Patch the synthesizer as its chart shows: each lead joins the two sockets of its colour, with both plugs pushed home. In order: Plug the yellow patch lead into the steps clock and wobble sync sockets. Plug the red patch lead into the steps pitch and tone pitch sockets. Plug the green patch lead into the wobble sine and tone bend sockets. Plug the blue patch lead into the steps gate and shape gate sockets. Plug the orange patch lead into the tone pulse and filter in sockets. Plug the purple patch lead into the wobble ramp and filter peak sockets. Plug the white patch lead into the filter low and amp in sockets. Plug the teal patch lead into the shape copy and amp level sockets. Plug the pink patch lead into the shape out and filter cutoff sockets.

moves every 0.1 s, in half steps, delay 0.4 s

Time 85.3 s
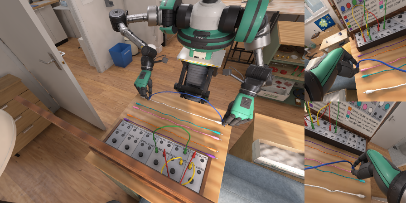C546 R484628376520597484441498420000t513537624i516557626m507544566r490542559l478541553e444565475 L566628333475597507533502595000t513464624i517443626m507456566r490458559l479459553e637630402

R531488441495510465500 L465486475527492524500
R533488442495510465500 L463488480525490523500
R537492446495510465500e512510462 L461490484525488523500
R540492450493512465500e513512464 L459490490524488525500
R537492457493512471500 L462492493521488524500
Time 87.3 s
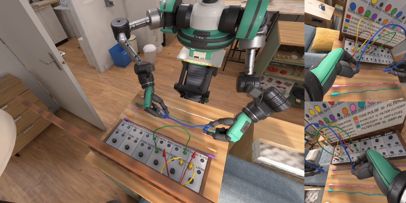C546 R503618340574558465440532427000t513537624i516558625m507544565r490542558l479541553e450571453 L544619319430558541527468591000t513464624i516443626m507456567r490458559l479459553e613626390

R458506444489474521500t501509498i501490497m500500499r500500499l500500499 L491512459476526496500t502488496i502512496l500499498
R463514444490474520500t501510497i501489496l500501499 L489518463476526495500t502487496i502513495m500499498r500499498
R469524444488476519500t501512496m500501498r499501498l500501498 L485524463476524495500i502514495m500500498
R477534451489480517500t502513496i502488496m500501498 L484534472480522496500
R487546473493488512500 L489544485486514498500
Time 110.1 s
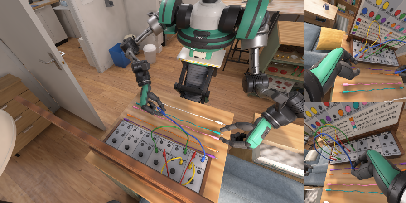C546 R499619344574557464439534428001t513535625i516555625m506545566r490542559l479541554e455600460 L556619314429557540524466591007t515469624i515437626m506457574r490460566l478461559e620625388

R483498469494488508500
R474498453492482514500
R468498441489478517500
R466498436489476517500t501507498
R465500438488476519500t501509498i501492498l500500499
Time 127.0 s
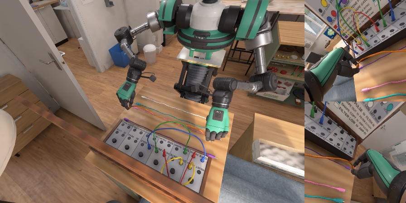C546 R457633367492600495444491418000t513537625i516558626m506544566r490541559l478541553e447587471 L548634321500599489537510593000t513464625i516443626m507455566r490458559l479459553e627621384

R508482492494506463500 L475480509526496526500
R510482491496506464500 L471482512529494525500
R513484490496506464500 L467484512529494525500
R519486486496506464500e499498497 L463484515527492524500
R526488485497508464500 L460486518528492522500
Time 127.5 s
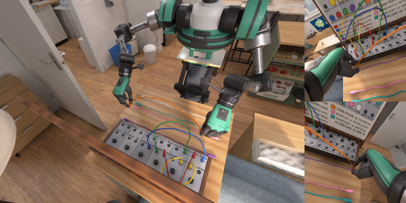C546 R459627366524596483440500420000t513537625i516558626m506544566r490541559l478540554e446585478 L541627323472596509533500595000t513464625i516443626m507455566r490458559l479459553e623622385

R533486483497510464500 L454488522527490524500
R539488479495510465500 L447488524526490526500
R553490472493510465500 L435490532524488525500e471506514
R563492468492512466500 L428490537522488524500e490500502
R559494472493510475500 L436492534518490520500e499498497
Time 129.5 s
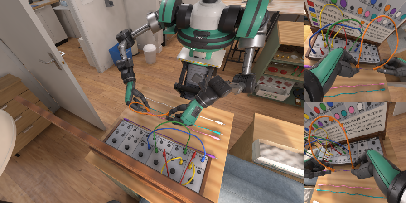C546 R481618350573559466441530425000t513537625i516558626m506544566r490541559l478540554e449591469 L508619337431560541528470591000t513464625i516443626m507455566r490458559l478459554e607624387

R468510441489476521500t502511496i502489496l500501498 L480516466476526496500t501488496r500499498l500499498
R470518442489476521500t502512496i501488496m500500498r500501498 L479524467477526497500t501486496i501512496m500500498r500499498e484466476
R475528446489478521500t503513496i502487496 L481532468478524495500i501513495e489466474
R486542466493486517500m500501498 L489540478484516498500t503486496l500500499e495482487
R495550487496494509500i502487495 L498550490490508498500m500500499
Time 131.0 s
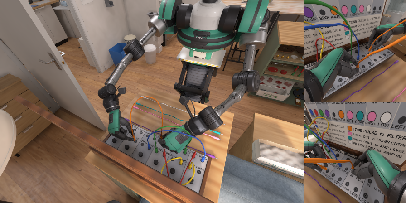C546 R466632323560578482470500405000t513537624i516558626m506545564r490543557l478541552e466593437 L500635320455580540565499576000t512464625i516444626m507455564r490457556l478458551e599611376

R502506501512500503500 L501504498515500491500
R502506501510500502500 L501506498509500493500
R500506500 L500506500503500497500
R500506500 L500506500
R499506502 L500506500
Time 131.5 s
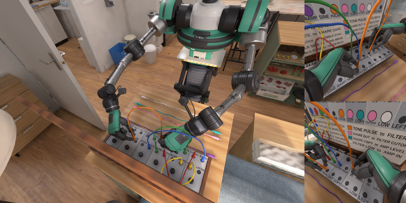C546 R466633323560579484471503404000t513537624i516558626m507544566r490542558l479541553e466592435 L500635320456579542564495576000t512464625i516444626m507456566r490458558l478459553e598610375

R501508503 L500506500
R502508501t501507498i501493498 L500506500
Rt500508498i501491497 L500506500
R500506500t500509498i502490497m500500499r499500499l500500499 Lt503492498i501507498r500500501l500500501
Rt500510497i502489496m500501498r499501498 Lt503491497i501509497r500499500
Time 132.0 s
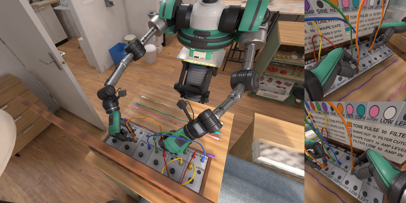C546 R466634323559580487471507405000t514537624i516558626m507544566r490542558l479541553e468591434 L500637320458579546564490576000t512464625i516444626m507456566r490458558l478459553e596608375

Rt500511496i502488496 Lt503490497i502510497m500499499r500499499l500499499
Rt500513495i502487495m500500498l500501499 Lt503488496i502511496m500499498r500499498
Rm500500499 Lt502487496i502512496l500499498
R500504500t500512496m500500499 Lt503486496i502513495m500500498r500500498
R499496502r500500499
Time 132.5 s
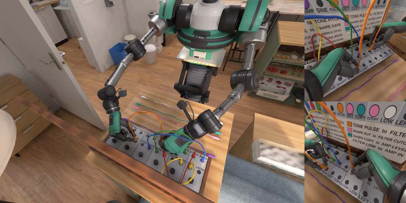C546 R466635323559580487471506405000t514538624i516557626m507545565r490542558l478541552e468591434 L500637320458579546564490576000t513464625i516444626m507456566r490458559l478459553e596608375

R501490503 Lm500500499
Rt501509497i501490496
R500496500t501506499i500494498
Rt501505499m500499501r500500501l501499501
Rt502506499m500499502r500500502
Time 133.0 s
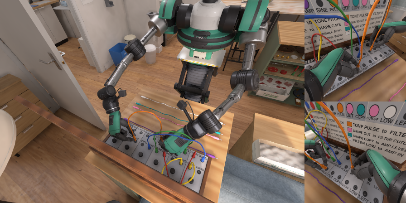C546 R466634324559580488471507405000t513538624i517557626m507545563r490543556l478542551e468591434 L500637319458579546564490576000t514464625i517445626m507455563r490457556l478458551e596608375

Rm500499503r500499502l501499502
hold
hold
hold
R499502497502500494500
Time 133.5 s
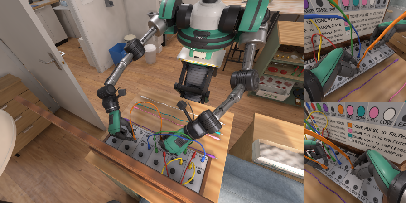C546 R466633324559580488471507405000t512537624i516557626m507544564r490543557l478541552e467591434 L500637319458579546564490576000t514464625i517445626m507455563r490457556l478458551e596608375

R497504497502500490500
R499504497
R501506498501500498500
R500508500
R500506500
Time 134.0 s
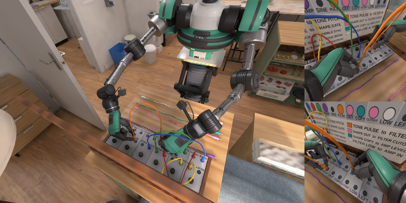C546 R466634324561578488471508405000t513537625i516557626m507544566r490542558l479541553e469591432 L500637320458579546564490576000t514464625i517445626m507455563r490457556l478458551e596608375

hold
R500504500
hold
Rt500507497r500500501
Rt500508497i501492498r500501500
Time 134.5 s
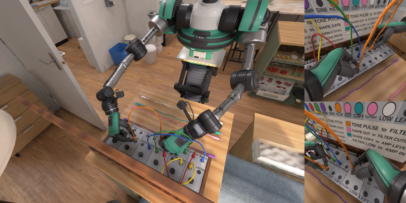C546 R466635323563577489471509405000t513537625i516557626m507544566r490542558l479541553e470591431 L500637320458579546564490576000t514464625i517445626m507455563r490457556l478458551e596608375

Rt500509497i501491497m500501499r500501499l500500499
Rt501510497i502489497m500501498r500501498
Rt501511496i502488496l500501498
Rt501512496m500500498r500500498
Rt501513496i502488496
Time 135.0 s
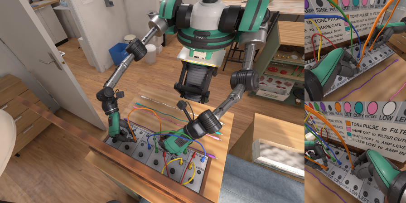C546 R466635323563577488471509405000t513538624i516557626m507544566r490542559l479541553e470591431 L500637320458579546564490576000t514464625i517445626m507455563r490457556l478458551e596608375

hold
hold
hold
hold
L500504500
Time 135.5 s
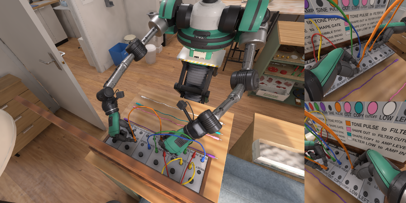C546 R466635323563577488471509405000t513538624i516556626m507545563r490543556l478542551e470591431 L500637320458579546564490576000t514464625i517445626m507455563r490457556l478458551e596608375

L499508502
L499510502
L500512500
Rt503510497i501490496 L500512500
Rt504506499i501494498 L500512500
Rt504507498i501493497
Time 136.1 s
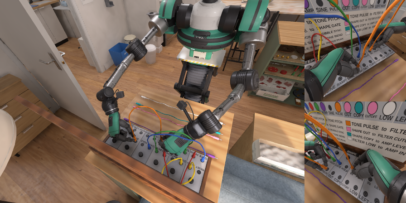C546 R466635323563577489471509405000t512539624i517556626m507545563r490543556l478542551e470591431 L500638320458579546564490576000t514464625i517445626m507455563r490457556l478458551e596608375

Rt503503499
Rt502505498i500495498
Rt502501501i500499501m499499511r500498510l501497509
hold
Ri500498501
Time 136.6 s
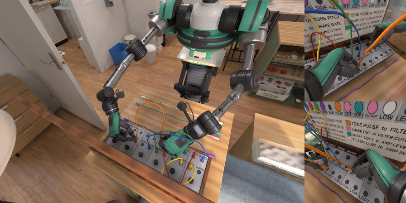C546 R466636323563577489471509405000t513542623i517553624m507545563r490543556l478542551e470591431 L500639319458579545564490576000t515464625i517445626m507455563r490457556l478458551e596608375

Rt501503499i500497499m500500503l500500502 L501506503499500502500
Rt502509497i501491497m500500498r500500498l500501498 L503502503494500510500t501491497i500507497m500500502r500501502l501500501
Rt502506498i501495498m501500497r500500497l501500497 L506500502493500512500t501498499i499499499m500501507r500502506l501502505
Rr500500497l501500497 Lt501503500i499495500m499500507r500503507
Rm500500497r500500497l500500498 Lt501504500i499495500m499501505r500501507
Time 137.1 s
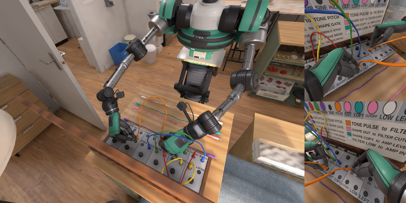C546 R466636323563577489471509405000t514541625i517553626m506544573r490540565l479539559e470591431 L500639319458579545564490576000t515464625i517445626m507455563r490457556l478458551e596608375

Rm500500497r500501498 Li499495500m500500502l500500502
Rt502505499r500501498l500501499 Li500498500m500500503r500500502l500500502
Rt501504499l500501499 Li500499500m500500503r500500502
Lm500500504l500500502
Ri500496499 Lm500500504
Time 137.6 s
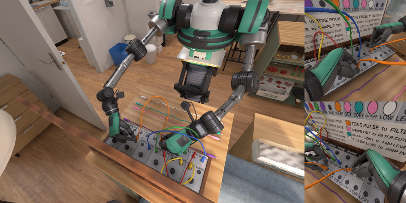C546 R466636323563577489471509405000t514541624i517552625m506544570r490540562l479539556e470591431 L501639320453578543565497576004t515467625i516440625m506456570r490460564l478460556e599612377

Ri501497499 Lm500500504
Ll501501501
hold
L500498500499500502500
L503498499498500504500
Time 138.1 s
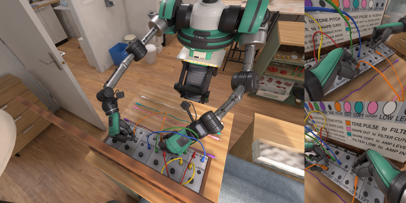C546 R466636323563577489471509405000t514541624i517552626m506544568r490541561l478540555e470591431 L501639320453577543565497576006t515468625i516438625m506456574r490460566l478460559e599612377

L503494499498500506500m499500500
L500486500m499500499
L497480501e508492492
Rt501503498 L497480503m500500498
L499486502
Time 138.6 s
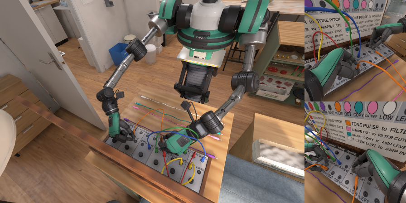C546 R466636323563577489471509405000t514542624i517553626m506544568r490541561l478540555e470591431 L501639320452577542565498576006t515468625i516438625m506457577r490460566l479461560e599612377

hold
hold
hold
hold
hold
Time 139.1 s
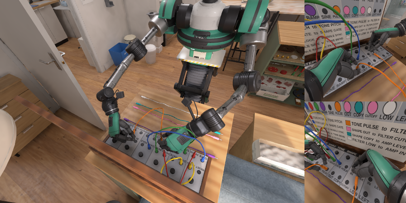C546 R466636323563577489471509405000t514541624i517552626m506544568r490541561l478540555e470591431 L500635320451577542565500576005t515468625i516439625m506456575r490460566l479461560e600611376

hold
hold
L499500502498500499500t500497500i500502500
L498502504t500494500i500504500
L498502504
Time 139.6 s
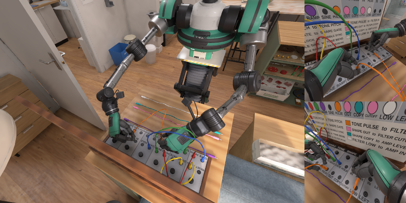C546 R466636323563577489471509405000t514541623i517552625m506544568r490541561l478540555e470591431 L500635320451577542565500576005t515468625i516439625m506456575r490460566l479461560e600611376

Lt500495500i501504500
L500500500t500495500i501504500
L500504500t500500499i500503500
L500508500t500495498i500504498m500500499r500500499
L500514500t500491497i501508497m501500497r500500497l500500498
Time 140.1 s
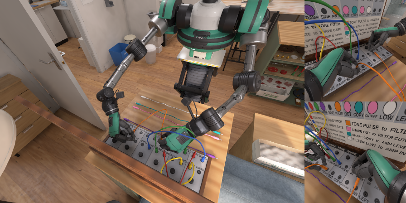C546 R466636323563577489471509405000t514541623i517552625m506544568r490541561l478540555e470591431 L500635320451577541565500576000t515464625i516442625m506457575r490460566l479461560e600612376

L500518500t501487496i502510496
L503524499t500488496m500500497r500500497l501500497
L501528498t499489496m500500497r500500497l501499497
L500530500m500500497r500500497
L501528498t497489496m500500497r500500497l500500498
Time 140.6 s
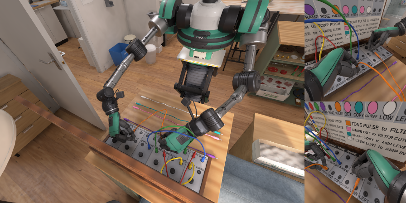C546 R466636323563577489471509405000t514541623i517552625m506544568r490541561l478540555e470591431 L500636320451577541565501576000t516462624i516444625m506457574r490460565l479461559e600612376

L503528497t498489496m500500497r500500497l500500498
hold
L504520502m500500497r500499497l500499498
L500520504
L498518504m500500497l500499498
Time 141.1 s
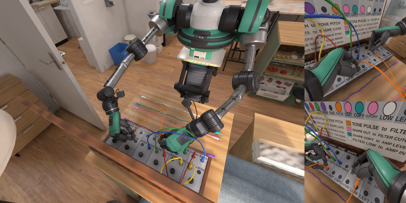C546 R466635324562577488471509405000t514541623i517552625m506544568r490541561l478540555e470591431 L500637320450577541565501576000t518462624i517444625m506456568r490460561l479460555e600612377

L499512502502502496500
L499506502m500499498r499499499l500499499
L499504502
hold
Rt501503499 Lr500498499
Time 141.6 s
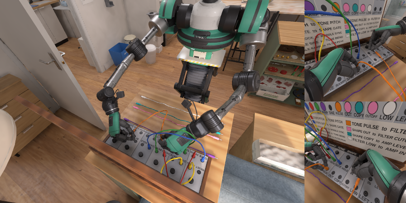C546 R466635324563577489471509405000t514541623i517552625m506544568r490541561l478540555e470591431 L500637320450577541565501576000t518462624i517444625m506456565r490459557l479459552e600612377

Ri500498499
R500498500 L502506501t500492497i501507497r500499500
R500488500t501499500i500501500m500500501r500500501l501500501 L505502498t500497499i500502499r500501500
R500478500t501493501i499508501m500500504r500500502l500500502 L509498493t500501500i500499500
R500478500498494506500t501488501i499512501m500500506l500500503 L517492490t500501500i500499500r500501500
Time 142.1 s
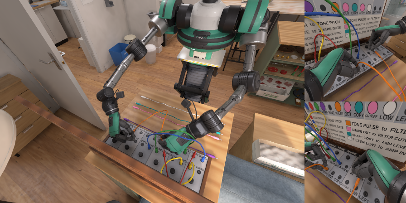C546 R466636323563577489471509405000t514541623i517552625m506544568r490541561l478540555e470591431 L500637320451577542565500576000t517461624i517444625m506455563r490458556l478459551e600612377

R501484503494488510500t500490500i498510500r500500502l500500502 L524484488t500502500i500498500
R502490505491480518500t500494500r500500502l500500502 L523472497t499505500i499495500m500500502r500501502l500501501
R503494508489476521500r500500502 L523462507t499506500r500500504l501502503
R502496510488474523500 L520462519502498501500t498505500i499496500m500501507r500501504l501502505
R501498509488474523500t500501500r500499501l501499501 L518468529m500501504r500501506
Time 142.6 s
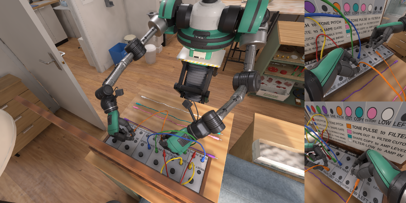C546 R466632323562578489473508404001t515535624i517559626m506543572r490541562l478540557e469590432 L502637319452577542565500576000t517462624i517443625m506455563r490458556l478458551e601612376

R501498507488474523500t500501500r500499501 L520474534503498499500m500503505
R503498508488474523500 L524480536504496500500m500501504r500500504l500500502
R502500510488474523500 L528488537506494500500r500500502
R502500510486476523500r500500501 L533492535506494500500r500500502l500500502
R502498510487476521500 L534494527508492501500m500499502l500500502
